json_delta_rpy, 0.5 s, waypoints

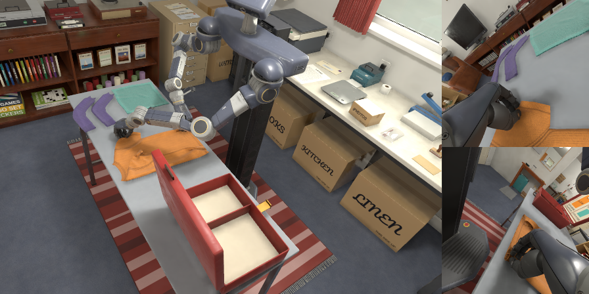R 221 -130 15, 0 7 -100, -1 100 7, 0, tips 16 43 122, 21 56 124, 4 56 124, -12 53 121, -28 55 109. L 521 -204 19, 1 -3 -100, -34 94 -4, 0, tips 16 -44 122, 20 -58 125, 4 -55 124, -13 -52 122, -28 -54 110. Base. Camera 932 960 1120, -49 -54 -68, -81 56 13

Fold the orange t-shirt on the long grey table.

{"right": {"position": {"x": 0.0, "y": 2.8, "z": 9.6}, "rotation": {"roll": -2.0, "pitch": -0.2, "yaw": 0.0}, "grip": 0.01, "thumb": {"thumb_x": 1.0, "thumb_y": 8.8, "thumb_z": -3.1}, "index": {"index_x": -0.4, "index_y": -6.4, "index_z": -2.3}, "middle": {"middle_x": 0.1, "middle_y": -2.2, "middle_z": -0.8}, "ring": {"ring_x": 0.0, "ring_y": -0.6, "ring_z": 0.0}, "little": {"little_x": 0.1, "little_y": 0.6, "little_z": 0.0}}, "left": {"position": {"x": 0.9, "y": 4.4, "z": 23.1}, "rotation": {"roll": -0.9, "pitch": -0.2, "yaw": 0.0}, "thumb": {"thumb_x": 0.3, "thumb_y": -8.3, "thumb_z": -3.3}, "index": {"index_x": -0.3, "index_y": 9.0, "index_z": -3.1}, "middle": {"middle_x": 0.1, "middle_y": 1.3, "middle_z": -0.7}, "ring": {"ring_x": 0.0, "ring_y": -0.6, "ring_z": -0.1}, "little": {"little_x": 0.1, "little_y": -0.6, "little_z": 0.0}}, "base": {"forward": -0.2, "left": 0.1, "turn_left": 0.0}}
